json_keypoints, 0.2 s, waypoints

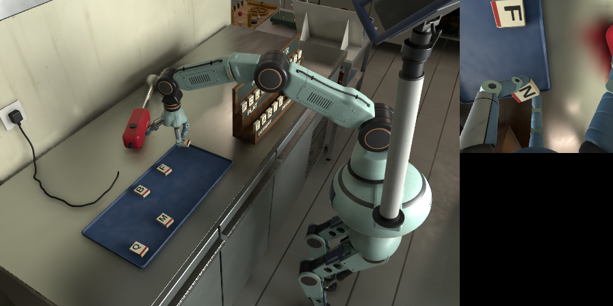R 654 51 61, 1 0 -100, 59 -80 1, 92, tips 0 -24 146, 98 57 127, -22 14 146. Base. Camera 122 1044 971, 23 -71 -66, -95 -30 -1
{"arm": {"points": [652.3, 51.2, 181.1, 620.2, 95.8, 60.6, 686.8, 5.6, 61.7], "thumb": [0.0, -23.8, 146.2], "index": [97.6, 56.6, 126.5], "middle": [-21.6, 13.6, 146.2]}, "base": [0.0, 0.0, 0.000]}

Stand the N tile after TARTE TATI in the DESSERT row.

{"arm": {"points": [621.3, 50.1, 230.1, 591.8, 88.8, 110.1, 650.4, 11.0, 110.2], "thumb": [0.0, -17.3, 143.7], "index": [97.4, 56.2, 126.0], "middle": [-15.5, 4.6, 142.5]}}
